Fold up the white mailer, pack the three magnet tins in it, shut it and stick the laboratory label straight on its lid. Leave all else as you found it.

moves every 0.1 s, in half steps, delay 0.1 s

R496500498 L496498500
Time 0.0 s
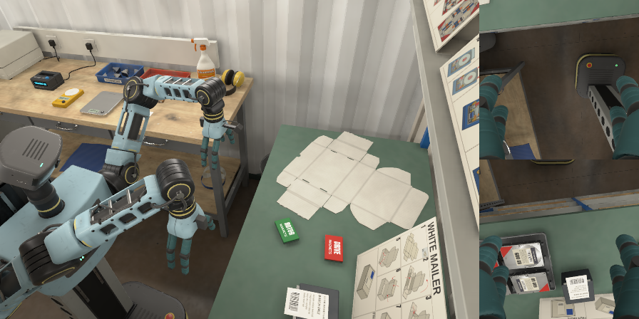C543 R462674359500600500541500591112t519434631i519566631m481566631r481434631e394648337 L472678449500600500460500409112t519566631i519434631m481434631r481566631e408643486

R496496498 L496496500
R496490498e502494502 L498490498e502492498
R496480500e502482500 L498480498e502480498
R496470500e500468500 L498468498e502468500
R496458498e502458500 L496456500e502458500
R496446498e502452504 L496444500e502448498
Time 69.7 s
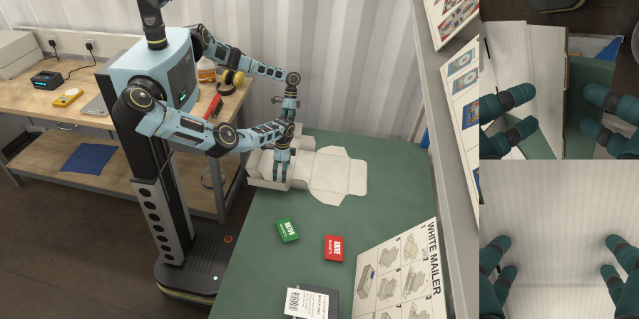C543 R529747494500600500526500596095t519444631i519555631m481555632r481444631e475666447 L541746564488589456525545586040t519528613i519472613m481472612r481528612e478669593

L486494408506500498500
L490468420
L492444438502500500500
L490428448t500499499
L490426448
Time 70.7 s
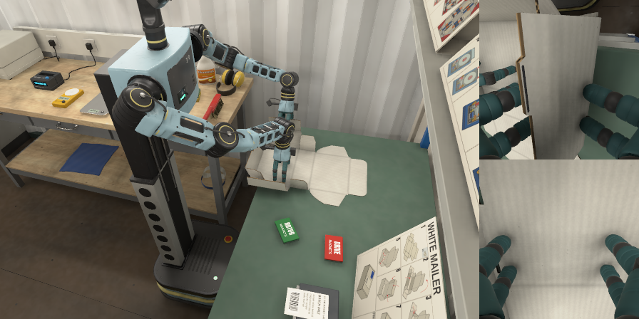C543 R529747494501600500526500596095t519443631i519555631m481555632r481444631e475666447 L535729538489591460525542587040t519528612i519472613m481472612r481528612e476668596

L482490422
L496500472
L512512534r500501500
L526530584
L530540604500500500500
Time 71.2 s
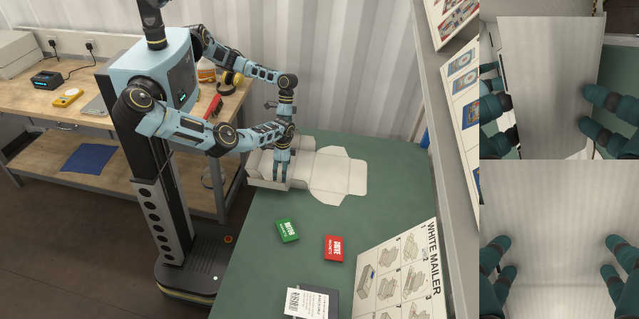C543 R529747494500600500526500596095t519444631i519555631m481555632r481444631e475666447 L534728534489591459525542587039t519528612i519472613m481472612r481528612e476669595

L528506594506500490500r500501501
L522460574512500480500t500501501
L518422540518498470500
L518412506522498466500t500499500r500499500
L538434470522496470500t500496498i500504498m500504498r500495498
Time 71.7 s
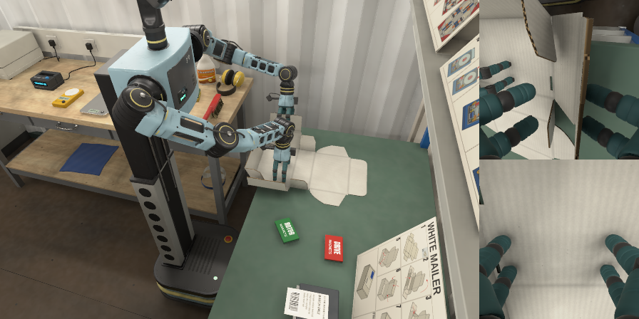C543 R529747494500600500526500596095t519443631i519555631m481555632r481444631e475666447 L538723548499594465529534590040t519529613i519472613m481472612r481529613e473660604

L562466446520496476500t500493497i500509496m500509496r500490496
L588496430518496482500t500490495i500515493m500515493r500484493
L602516422516496486500t500493496i500512494m500512494r500489494
L606536422514496488500t500504500i500495500m500495500r500505500
L606550426512498488500i500491502m500491502
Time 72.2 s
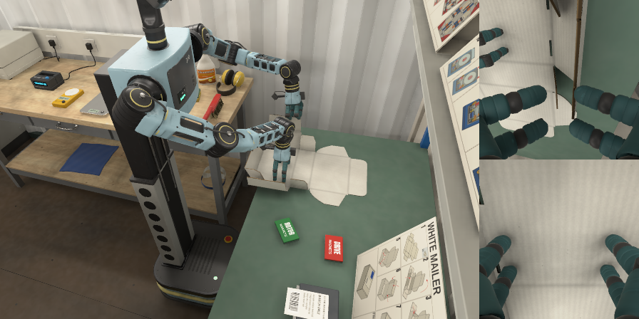C543 R529747494500600500526500596095t519443631i519555631m481555632r481444631e475666447 L554719536514596478530517594019t519520608i519484607m481484607r481516607e484667591

L606566432510498486500t500508502m500491503
L598570440508498486500
L570556458t500501500
L540534476t500499500
hold
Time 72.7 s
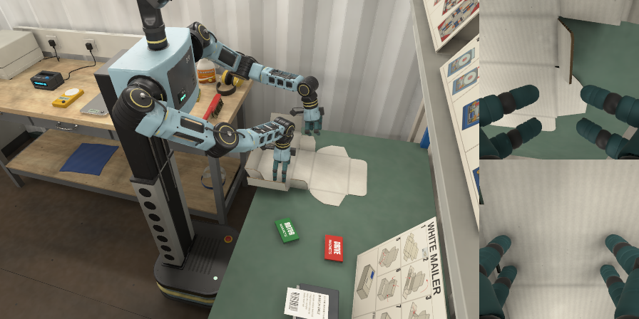C543 R529747494500600500526500596095t519443631i519555631m481555632r481444631e475666447 L570729526521596482530511595034t519525610i519475609m481476609r481525609e494671574

hold
L502504498
hold
hold
hold
L502526500
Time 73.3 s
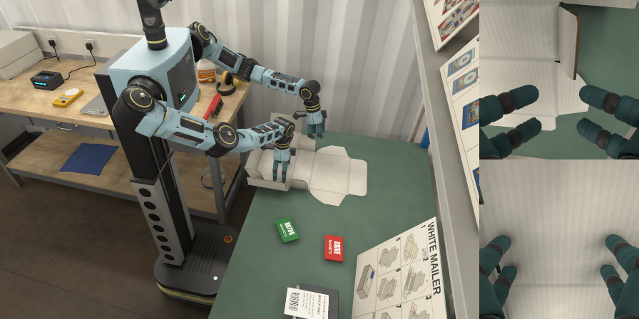C543 R529747494500600500526500596095t519443631i519555631m481555632r481444631e475666447 L571730525522596483530510595033t519525610i519475609m481475609r481525609e494671574

L504550500i500501500m500501500r500499500
L502562500t500498498i500504498m500504498r500496498
L502560498t500496500i500504500m500504500r500496500
L500544494502500498500t500496498i500505498m500505498r500495498
L500530492504500498500t500496501i500504501m500504501r500496501
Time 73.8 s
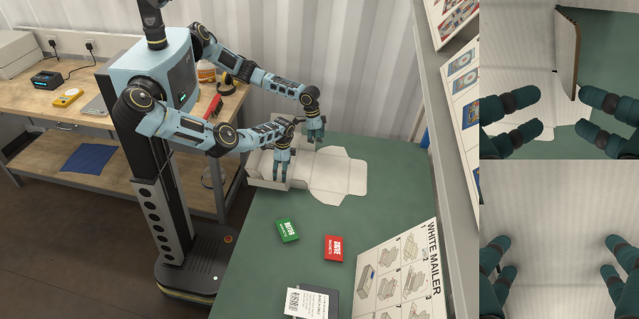C543 R529747494500600500526500596095t519443631i519555631m481555632r481444631e475666447 L571740525522596483530510595026t519521609i519479608m481479609r481521609e494673571

L500518488506498498500t500499500i500501500m500502500r500498500
L498510486t500495498i500507497m500507497r500493497
Lt500498499i500503499m500503499r500497499
L500502494502500500500t500494497i500508496m500508496r500492496
Lt500492495i500511493m500511493r500489493
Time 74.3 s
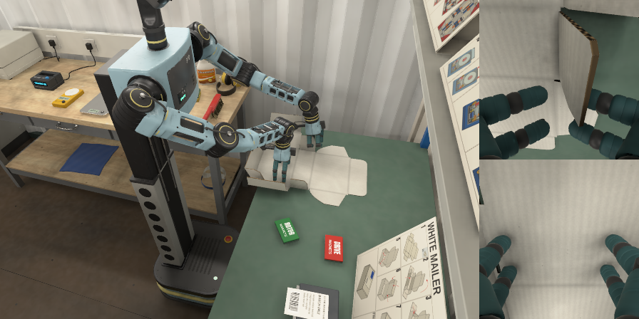C543 R529747494500600500526500596095t519443631i519555631m481555632r481444631e475666447 L571742524523596485529507595016t519517607i519485607m481485607r481515607e494674569

Lt500494497i500508496m500508496r500492496
Lt500493496i500509495m500509495r500491495
Lt500493496i500508497m500508497r500492497
Lt500493496i500507498r500493497
Lt500493497i500506499m500507498r500493498
